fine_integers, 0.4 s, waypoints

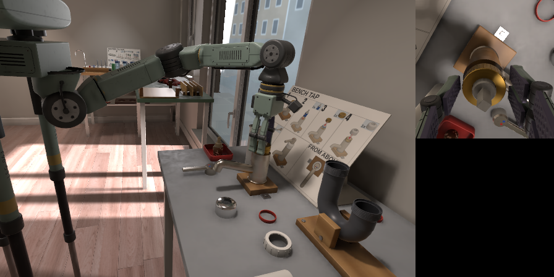R 803 -130 140, 0 0 -100, -72 -70 0, 58. Base. Camera 546 -754 402, 14 92 -37, 99 -13 7
80303,-12990,14022,28917,-12227,-31,5770,0,0,0

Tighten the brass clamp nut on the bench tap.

80314,-12987,14012,31374,1306,1,5773,-16,6,0
